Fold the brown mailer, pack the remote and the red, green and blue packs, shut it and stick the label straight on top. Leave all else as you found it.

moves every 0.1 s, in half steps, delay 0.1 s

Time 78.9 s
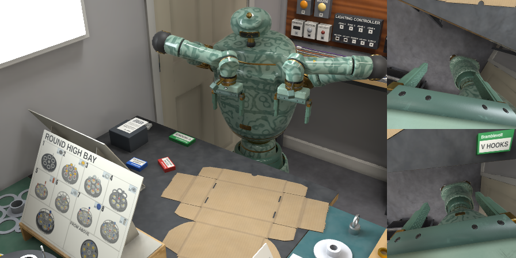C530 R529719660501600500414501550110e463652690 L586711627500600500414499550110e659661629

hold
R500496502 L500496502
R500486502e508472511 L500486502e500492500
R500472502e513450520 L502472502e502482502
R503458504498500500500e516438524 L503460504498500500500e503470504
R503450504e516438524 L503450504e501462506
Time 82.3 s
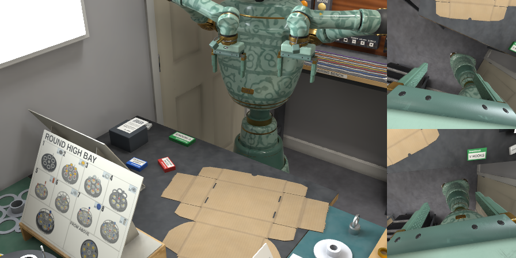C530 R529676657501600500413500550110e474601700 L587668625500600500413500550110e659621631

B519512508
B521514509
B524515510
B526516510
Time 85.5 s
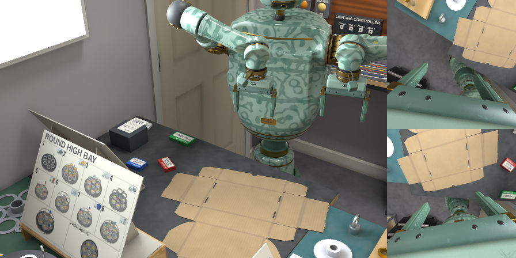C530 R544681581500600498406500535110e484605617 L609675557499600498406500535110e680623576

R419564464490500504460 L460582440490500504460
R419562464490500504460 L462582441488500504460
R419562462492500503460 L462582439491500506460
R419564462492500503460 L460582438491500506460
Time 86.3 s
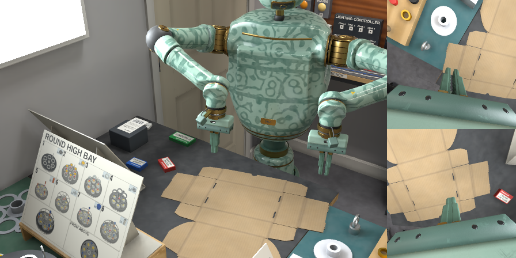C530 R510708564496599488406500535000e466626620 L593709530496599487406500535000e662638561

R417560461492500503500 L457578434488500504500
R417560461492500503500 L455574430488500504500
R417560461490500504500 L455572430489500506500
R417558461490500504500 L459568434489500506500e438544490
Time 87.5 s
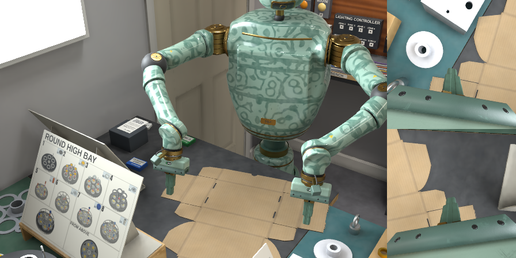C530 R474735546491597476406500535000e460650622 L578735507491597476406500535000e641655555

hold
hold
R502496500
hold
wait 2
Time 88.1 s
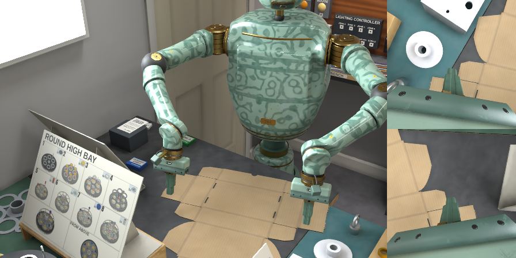C530 R474735546491597476406500535000e460650622 L578735507491597476406500535000e641655555

R502526498 L492526501
R503552493 L484554499
R505568491 L479570497
R504562489 L479564497
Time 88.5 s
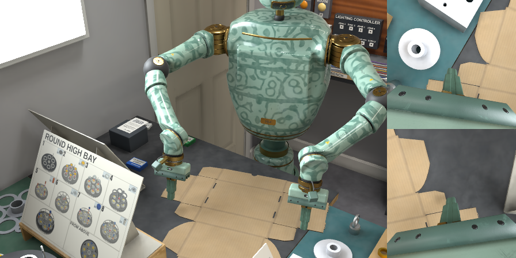C530 R474742545491597476406500535000e461653621 L576742507491597476406500535000e638659555

R507544495 L484544503
R508522499 L490522504
R512506496 L489506506
R514500496 L485502508
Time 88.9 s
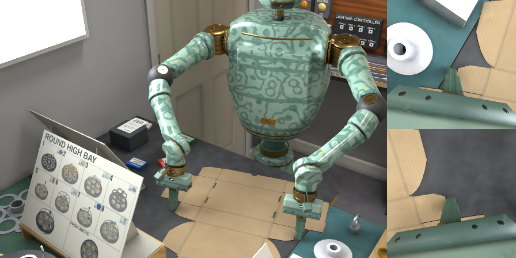C530 R476750544491597476406500535000e465660618 L573750507491597476406500535000e633665556

R511490494e503488495 L485494506
R508480497e499480496 L487484506
R514464496 L485466506500500502500
R521450495 L481452511
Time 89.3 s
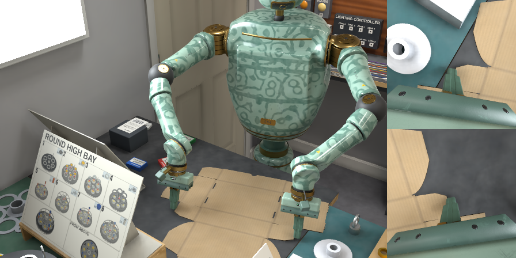C530 R476748543490597476407499535000e466658617 L572748507492597475406501534000e632664556

R533442489 L468440513
R544440485 L456440517
R559446478495498493500 L441444522503500508500e479468495
R569458473492500487500 L429458527504500515500e479478497
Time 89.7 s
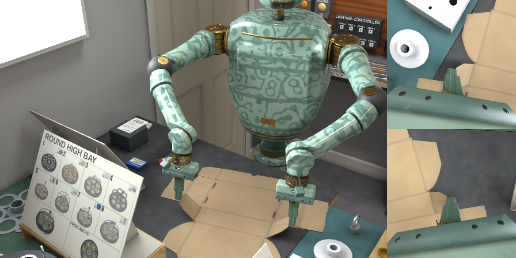C530 R482735541490597476406499535000e465651617 L566736509492597475406501534000e631658555

R578480469489500480500 L418478531504500524500e480496499
R582496467486500476500 L414500532504500528500
R582520471487500480500 L416522532504500524500
R575540474490500485500 L425540528503500518500
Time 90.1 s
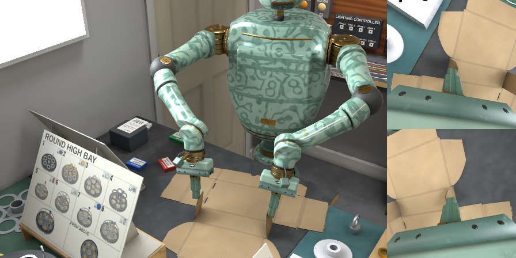C530 R498732535503595468407515535000e468651614 L550733515477595478407486533000e627657555

R546564485494500491500e534544483 L456564517502500510500
R514576496 L487576506
R496560503 L502560500
R496534503 L502534502
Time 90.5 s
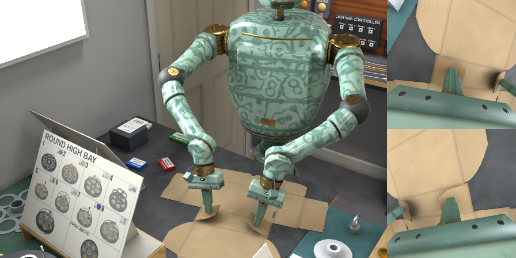C530 R506745532508594466408521534000e475659611 L542746518472594479408480533000e619666557

R498512500
L502508502
hold
hold
R462494528507498505500 L548496498503502493500
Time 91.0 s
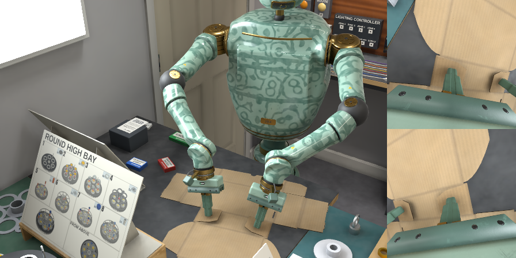C530 R506747533509593465409521534000e476662611 L542748518471593478408479533000e619668558

R430482558515498508500 L591486500508502485500
R430476582519498507500 L608478515509502482500e577462486
R455478596519498505500 L598478543510502484500
R477484609517498503500e446458545 L590484569512502484500
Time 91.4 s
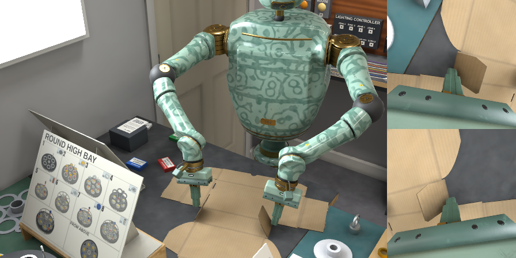C530 R495744544505596474407514535000e467658616 L559745520479596483407486534000e629664556

R494488616517500503500 L582488584512502486500
R501490621519500503500 L579490593512500486500
R503492623519500503500 L580492595512500486500
R503490623519498503500 L578490595512502486500
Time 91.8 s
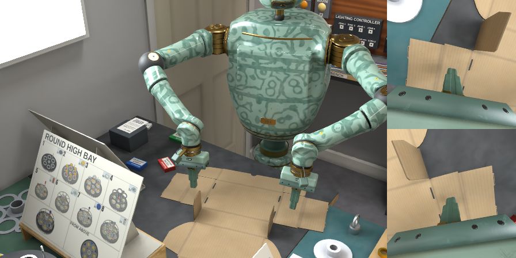C530 R494742568503599485407508535000e457650625 L575743537488599490406492534000e644658556

R503490623519498503500 L578490595512502486500
R503490623519498503500e466498554 L578490595512500486500
R502490615517500503500 L573490590512500486500
R502496577 L548494559
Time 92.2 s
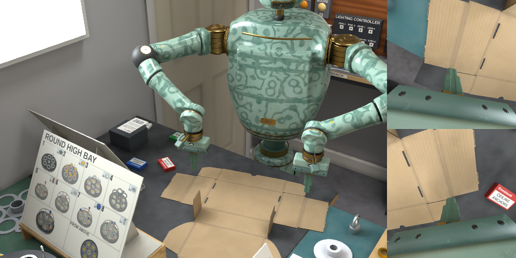C530 R494740593501600496406502535000e449647636 L591741556497600498406498534000e656655559

L520500523
hold
R500502500 L502502500502500498500
R500500502502500500500
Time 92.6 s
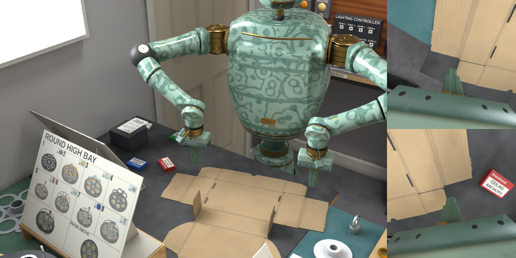C530 R494740599500600499406500535000e447647640 L595741561500600500406500534000e660654561

hold
L500498500
R500506500 L500504500
R500536502500498500500 L499534504
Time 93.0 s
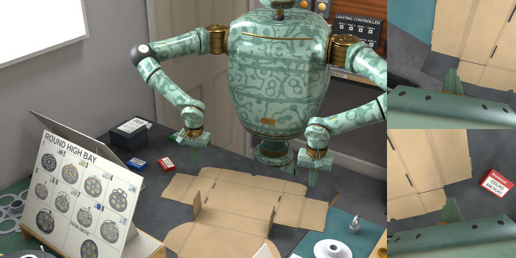C530 R494740599500600500406500535000e447647640 L595741561500600500406500534000e660654560

R503564504 L496564511e479534495
R504556501 L495556509
R506528499 L493528505
R512506498 L488506504
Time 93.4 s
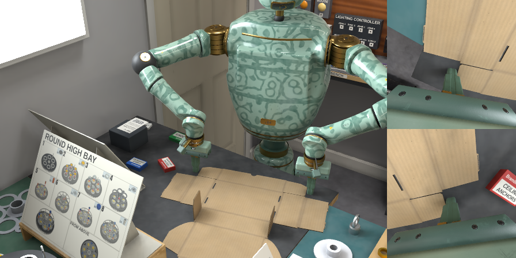C530 R495750599500600501406500534000e449654638 L594750562500600500406500534000e657659560

R516500497 L487502506
R511492494 L487494506
R507482495 L490482504
R512464496 L486464504
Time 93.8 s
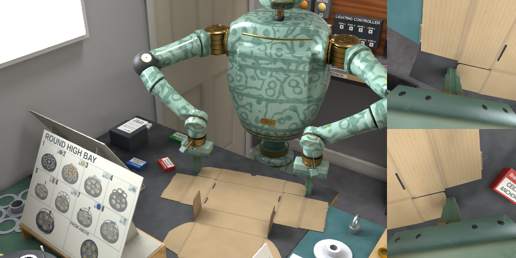C530 R496750599499600501406499535000e450654636 L593750563501600500406501534000e655659559

R519452495 L483452507
R531442489 L472444513
R544440485 L458440517
R559446478496500490500 L441446522504500510500
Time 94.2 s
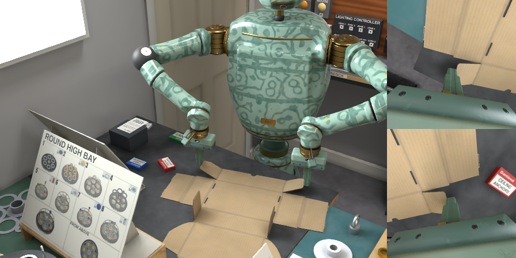C530 R499740598499600501406499535000e450649635 L590740564502600500406502534000e654654558

R571458473494500485500 L429458525504500515500
R580478469491500479500 L420478529507500521500
R582496469490500475500 L416494530508500525500
R582520471490500477500 L418520531508500523500
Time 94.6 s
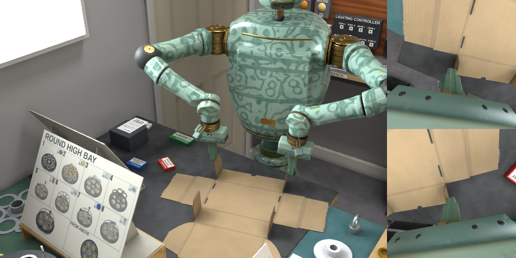C530 R514732592509600497407510534000e453645630 L575733569491600504406490534000e647651556

R575542474493500483500 L425542528507500517500
R544564485e528550473 L456564517504500512500
R514576496e517550489 L487574506
R498560502e506540501 L504560501
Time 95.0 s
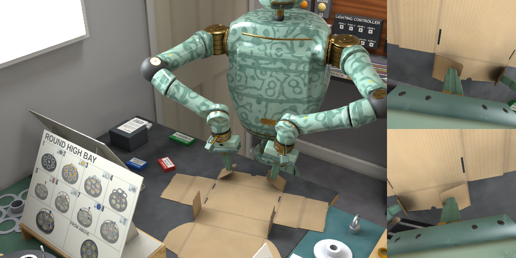C530 R526740588519598494408520534000e459654623 L563741573481598507408480533000e639660556

R496536503e503524504 L504536499
R496514501 L502514500
hold
R498508500500500500500
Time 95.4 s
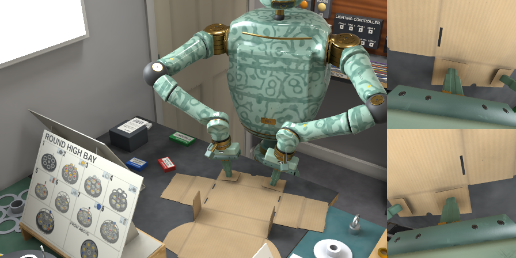C530 R526748588519598493408521534000e460659623 L563748574480598507408479533000e639666557

hold
hold
R498464502500484502500 L502464500498516498500
R498422502499466504500 L502422500495534497500
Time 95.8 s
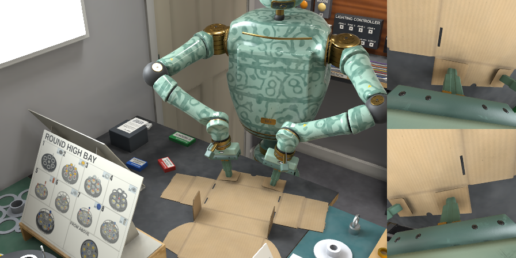C530 R526748588520598493408521534000e460659624 L563748574480598507408479533000e639666557

R498402500497458507500 L498402500493542497500
R497414505497456507540 L497412505493544495540
R493434507499452506540 L489434508495548495540
R489454508499448506540 L480456511495552495540
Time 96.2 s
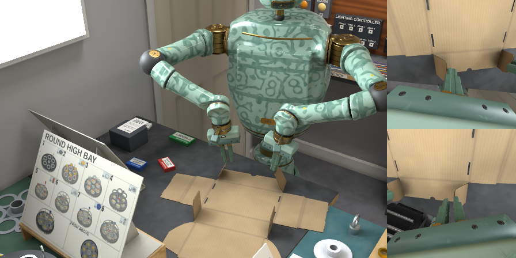C530 R525730589517598496402517504027e458648624 L562730574485599508422483560012e638654555

R485476506499446506540 L472476515493554495540
R485490508497446509540 L468490515491556497540
R483498511497446509515 L464498518491556497537
R485498510497444509500 L464500518493556495500
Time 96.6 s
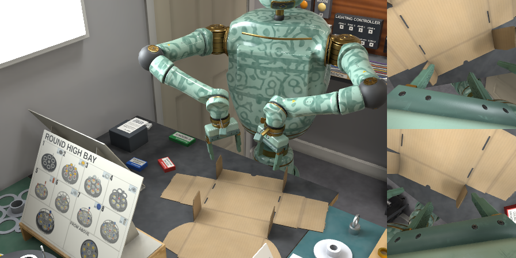C530 R523726590513599500407512466094e457644624 L556726577490599508451488586094e630650554

R483500511497444507500 L464498516493556495500
R483500511497444507500 L464498516493556497500
R483502509497446507500 L466504516491556497500
R485508506497446509500 L468510515491554497500
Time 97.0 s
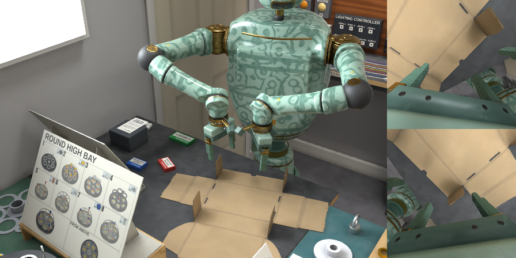C530 R519726592507600501427506431094e457644625 L549726580496600506489494599104e618651555

R487524506497450509500 L474528512493548497500
R491542506497456507500 L479546509493542497500
R493568505499462504500 L489572506496538499500
R496580503499468504500 L494582503496530499500
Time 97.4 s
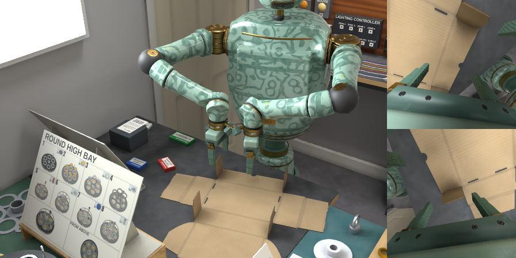C530 R517732593502600500455501411094e457648625 L543733583500600501523499597104e609656557

R498558502499480504500 L500560502498518500500
R500522500 L500524500
R500502500 L502504500
hold
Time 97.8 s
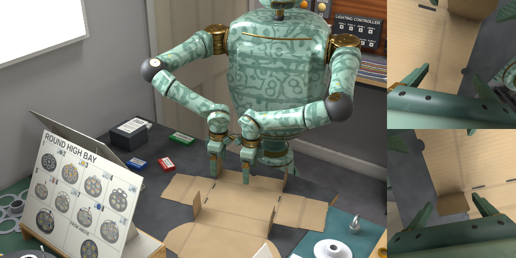C530 R516742593500600500466500406094e458655624 L543743583500600501535499594104e608664560

hold
L500498500
hold
hold
hold
L500498502
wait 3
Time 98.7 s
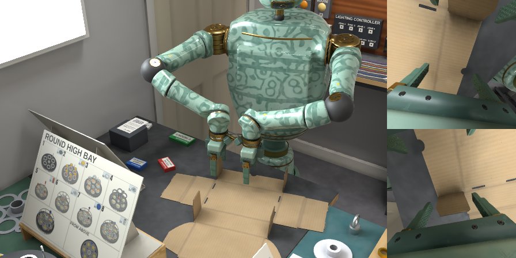C530 R516742593500600500466500406094e458655624 L543743583500600500534500594104e608664560

R507500495 L502522502
R512500488 L502544502
R509498480 L502546502
R499494478 L500530502
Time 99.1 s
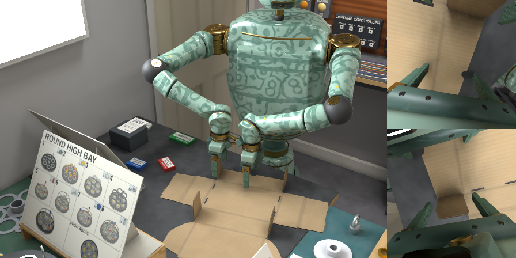C530 R517742592500600500466500406094e460656623 L543748583500600500534499594104e608667560

R492480477 L500516502
R490466473
R486458462
R482460452
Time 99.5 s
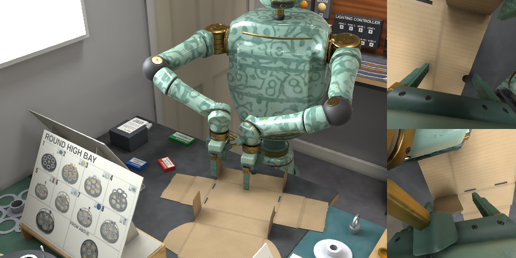C530 R516737587500600500466500406096e460653622 L543750583499600498534502594103e607669561

R476468441
R474476435
R478488435
R478498437 L502510502
